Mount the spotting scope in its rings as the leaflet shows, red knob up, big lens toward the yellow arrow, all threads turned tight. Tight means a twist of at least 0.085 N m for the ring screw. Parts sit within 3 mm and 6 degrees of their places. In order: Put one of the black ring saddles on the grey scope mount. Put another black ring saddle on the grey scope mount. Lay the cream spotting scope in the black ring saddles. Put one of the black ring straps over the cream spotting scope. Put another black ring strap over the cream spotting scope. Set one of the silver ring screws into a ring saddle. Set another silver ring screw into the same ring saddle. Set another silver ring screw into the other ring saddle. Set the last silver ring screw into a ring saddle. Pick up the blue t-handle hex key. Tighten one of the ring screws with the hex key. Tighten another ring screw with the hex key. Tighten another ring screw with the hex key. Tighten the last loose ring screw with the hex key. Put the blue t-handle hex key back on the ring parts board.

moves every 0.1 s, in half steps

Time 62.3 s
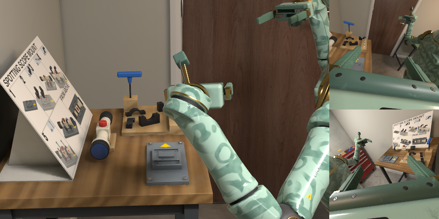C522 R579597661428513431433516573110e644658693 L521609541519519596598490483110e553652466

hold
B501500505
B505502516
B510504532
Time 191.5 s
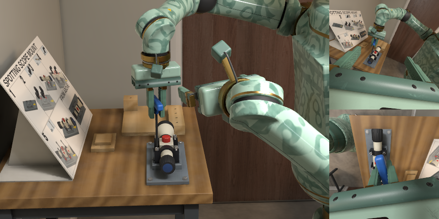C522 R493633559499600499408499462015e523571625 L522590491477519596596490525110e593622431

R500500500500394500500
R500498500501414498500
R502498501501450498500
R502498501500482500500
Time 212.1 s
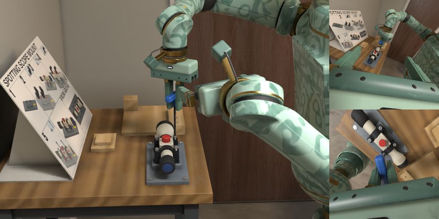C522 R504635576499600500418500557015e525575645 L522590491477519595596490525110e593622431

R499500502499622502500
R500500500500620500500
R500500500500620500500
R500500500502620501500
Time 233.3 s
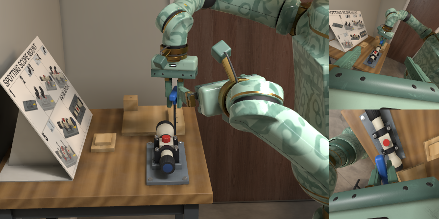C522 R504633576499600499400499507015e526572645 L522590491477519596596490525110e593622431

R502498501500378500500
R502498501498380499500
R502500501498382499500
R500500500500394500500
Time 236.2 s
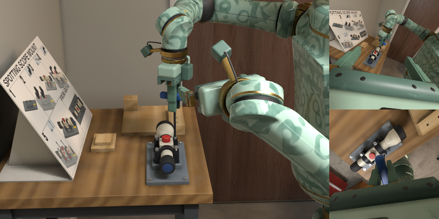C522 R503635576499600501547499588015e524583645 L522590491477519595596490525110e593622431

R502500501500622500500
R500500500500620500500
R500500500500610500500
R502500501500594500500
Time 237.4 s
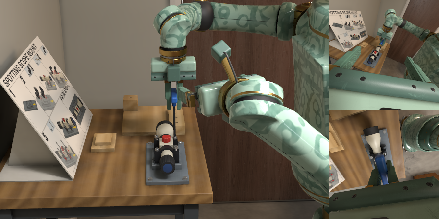C522 R503634577501600501600499506015e524588645 L522590491477519596596490525110e593622431

R503492500499426502500
R502496501500404500500
R500498500500388500500
R498498499500382500500
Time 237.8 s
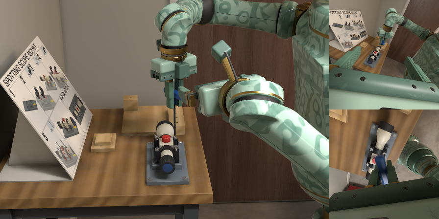C522 R503633576500600501574500567015e524583645 L522590491477519595596490525110e593622431

R500498500500380500500
R500498500499380502500
R501500498499380502500
R501500498500380500500
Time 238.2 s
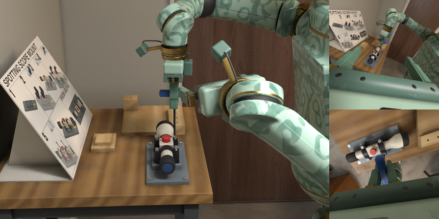C522 R503633576498600500496500600015e525578646 L522590491477519596596490525110e593622431

R501498498500378500500
R503498500498378499500
R502498501498378499500
R502498501500380500500
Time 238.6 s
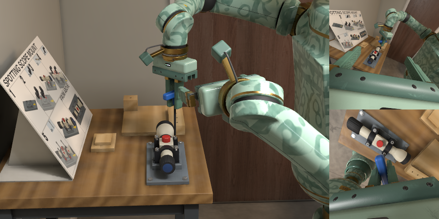C522 R504633576499600499419500559015e526574646 L522590491477519596596490525110e593622431

R502498501500380500500
R503500500500380500500
R502500501500380500500
R502498501500378500500
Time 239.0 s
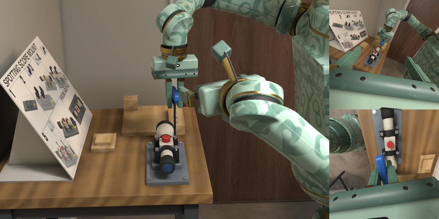C522 R504633576500600498403499474015e526571645 L522590491477519596596490525110e593622431

R502498501500382500500
R502498501500394500500
R502500501501414498500
R500498500501450498500
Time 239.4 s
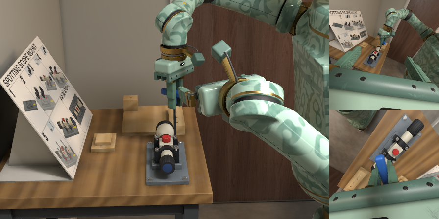C522 R504633576501600499449500414015e527568645 L522590491477519596596490525110e593622431

R501500498500482500500
R503500500
hold
hold
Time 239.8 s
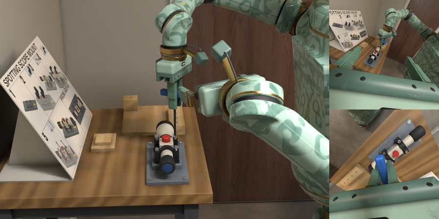C522 R504633576501600499456500410015e527568644 L522590491477519595596490525110e593622431

R502502501500498500500
R500506503
R500508503500502500500
R500508500500510500500
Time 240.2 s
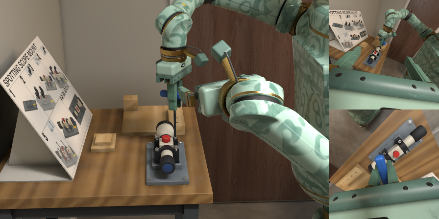C522 R504635576501600499456500410015e527569645 L522590491477519595596490525110e593622431

R501506498500534500500
R500504500500564500500e496518502
R500500500500592500500
R500500500500612500500
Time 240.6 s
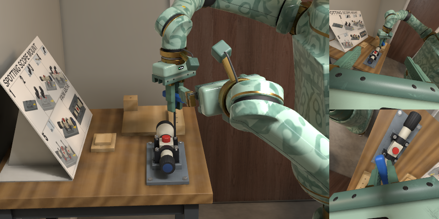C522 R504635576501600499422500437015e526572645 L522590491477519596596490525110e593621431

R500500500500620500500
R500500500499620502500
R500500500499620502500
R500500500500620500500
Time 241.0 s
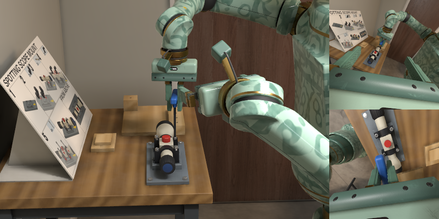C522 R504635576499600499402500520015e526575646 L522590491477519596596490525110e593621431

R500500500500622500500
R500500500500622500500
R502500501499622502500
R500500503499622502500
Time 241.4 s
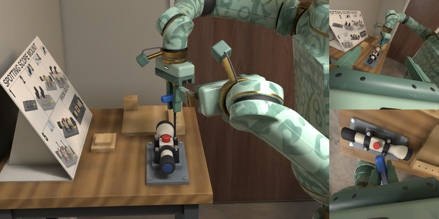C522 R504635576499600500454500589015e525578646 L522590491477519596596490525110e593621431

R499500502500620500500
R500500500500622500500
R502500501502622501500
R502500501500620500500
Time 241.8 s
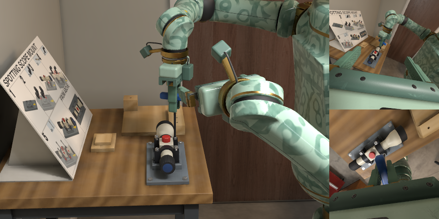C522 R504636576499600501541500591015e524582646 L522590491477519595596490525110e593621431

R502500501500620500500
R502500501500620500500e497534498
R502500501500622500500
R502500501500618500500
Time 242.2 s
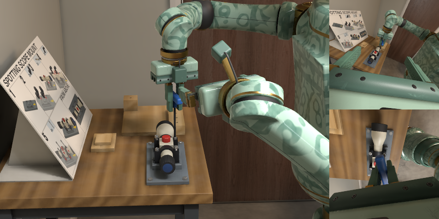C522 R504636577500600502597500525015e524589645 L522590491477519595596490525110e593622431

R502500501500602500500
R502500501500586500500
R502500501500572500500
R500500500500560500500
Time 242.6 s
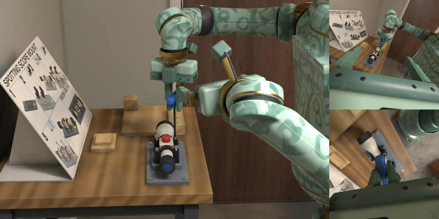C522 R504636577501600501592500461015e524593645 L522590491477519595596490525110e593622431

R500500500500546500500
R500500500500534500500
R502500501500520500500
hold
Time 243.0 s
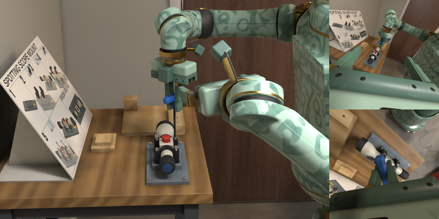C522 R504636577501600501580499440015e524595644 L522590491477519595596490525110e593622431

hold
R500500500500488500500
R500496500500478500500
R500490500500480500500
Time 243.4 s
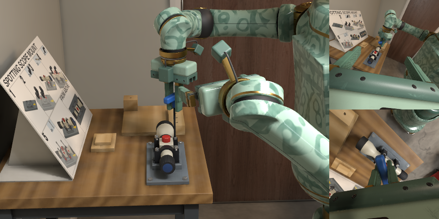C522 R504635577501600501584499446015e524594644 L522590491477519596596490525110e593622431

R502484501500484503500
R502484501500462503500
R500484500500430500500
R500486500501408498500
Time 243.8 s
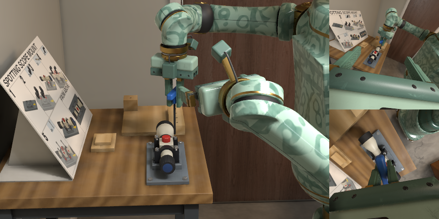C522 R504632577500600501596500473015e524590645 L522590491477519596596490525110e593622431

R500486500500396500500
R501486498500392500500
R501486498500392500500
R499486494500392500500
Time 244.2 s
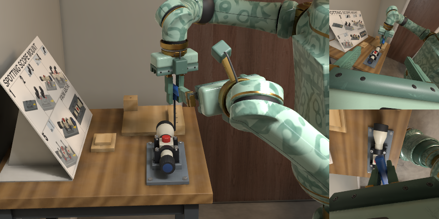C522 R504630576499600501587500549015e524583645 L522590491477519596596490525110e593622431

R499486492500390500500
R501490488500390500500
R502494484500390500500
R501498481500392500500
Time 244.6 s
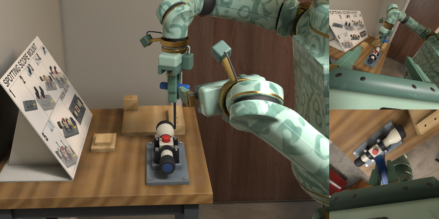C522 R504628574498600501524500597015e524577643 L522590491477519596596490525110e593622431

R501500481500392500500e498492486
R501498481498392499500
R503498480498390499500
R503498480500390500500
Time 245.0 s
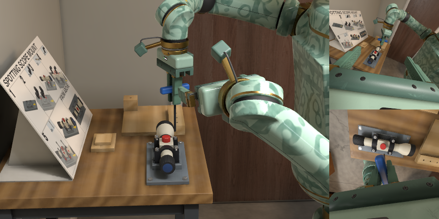C522 R504628570499600499447500585015e524574640 L522590491477519595596490525110e593622431

R504498478500390500500
R504500478500390500500
R501500478499390502500
R501498481500392500500
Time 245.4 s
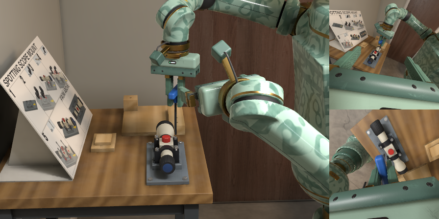C522 R504628565499600499402499520015e524571635 L522590491477519595596490525110e593622431

R503498482498392499500
R503500482498390499500
R502500487500390500500
R503502490500392500500
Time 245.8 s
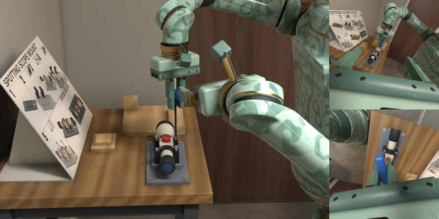C522 R504628561500600498418499443015e524568632 L522590491477519595596490525110e593622431

R502506491500390500500
R502508494500390500500
R501508498500390500500
R502508501500390500500
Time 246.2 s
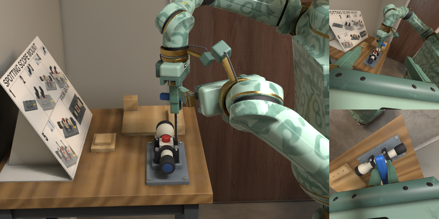C522 R505630560501600499485499401015e524567629 L522590491477519596596490525110e593622431

R500506500500394500500
R502506501500404500500
R502506501500422500500
R502504501500454500500
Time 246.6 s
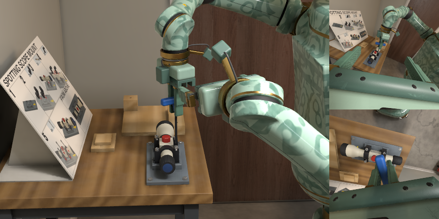C522 R505632560501600500552499414015e525566629 L522590491477519596596490525110e593622431

hold
R500498500500498500500
hold
hold
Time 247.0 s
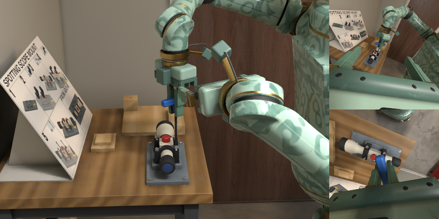C522 R505632560501600500558499419015e525566628 L522590491477519596596490525110e593622431

R502504501
R500510503
R500512503
R502508501500510500500
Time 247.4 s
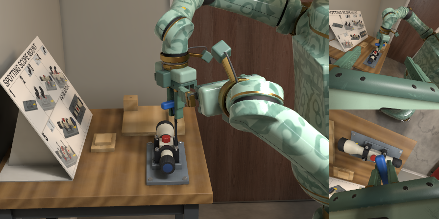C522 R505634560501600500557499418015e524567629 L522590491477519595596490525110e593622431

R503504500500552500500
R501504498501594498500e495518504 Le500500500
R500502500501614498500
R500502500500620500500
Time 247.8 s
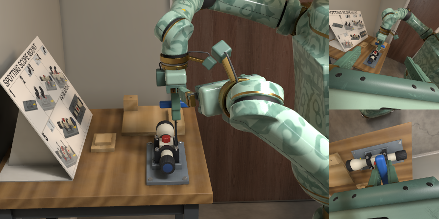C522 R505634560502600500493500400015e524569629 L522590491477519595596490525110e593622431

R502502501500622500500
R500500500500622500500
R500500500500622500500
R500500500502620501500
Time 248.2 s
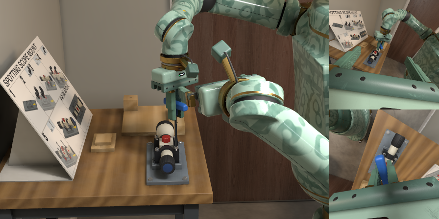C522 R504634560501600498418500443015e523572630 L522590491477519595596490525110e593622431

R500500500502620501500
R500500500500622500500
R499500502500622500500e496520505
R499500502500622500500
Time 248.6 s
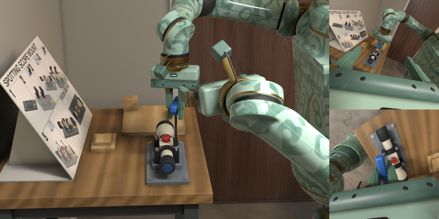C522 R504634560500600498404500528015e522575631 L522590491477519595596490525110e593622431

R499500502502620501500
R502500501502620501500
R500500503502622501500
R500500503500622500500e496526499
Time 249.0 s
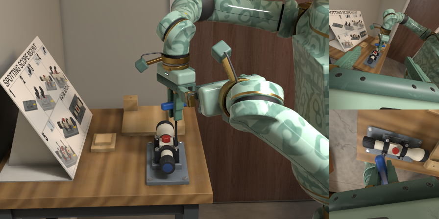C522 R504634560499600499462500593015e522578631 L522590491477519596596490525110e593622431

R500500503500622500500
R502500501502622501500
R502500501502620501500
R502500501502620501500
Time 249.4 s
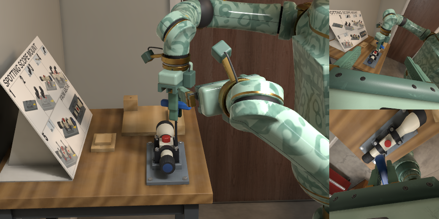C522 R504634560499600501548500587015e521583630 L522590491477519596596490525110e593622431

R500500503500622500500
R500500503500622500500
R502500501500620500500
R502500501502620501500e499534494
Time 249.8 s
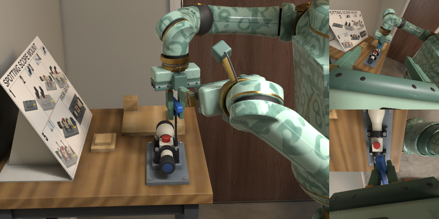C522 R504634560500600501599500517015e521588630 L522590491477519595596490525110e593622431

R500500500500620500500
R500500500500612500500
R500500500500572500500
hold
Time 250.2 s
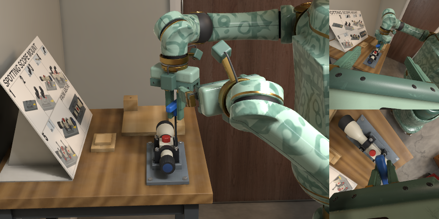C522 R504635560502600501589499454015e521594628 L522590491477519595596490525110e593622431

R502500501499504502500
hold
R500500500
R500498500500498500500
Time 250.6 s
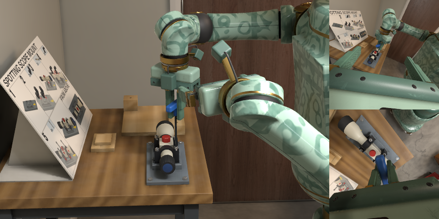C522 R504635560501600501589499454015e521595629 L522590491477519596596490525110e593622431

R500492500500488500500
R502486501500472500500
R502484501499442502500
R502492501499412502500
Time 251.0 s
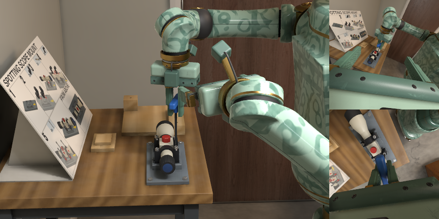C522 R505632560500600501599500483015e521592629 L522590491477519596596490525110e593622431

R500496500500392500500
R500498500500384500500
R500498500500380500500
R500498500500380500500
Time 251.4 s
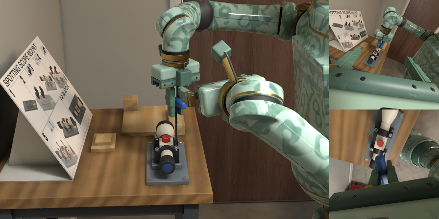C522 R504632560499600501577500564015e521585630 L522590491477519596596490525110e593622431

R498498499500380500500
R501498498500380500500
R501498498500380500500e502486501
R501500498500378500500
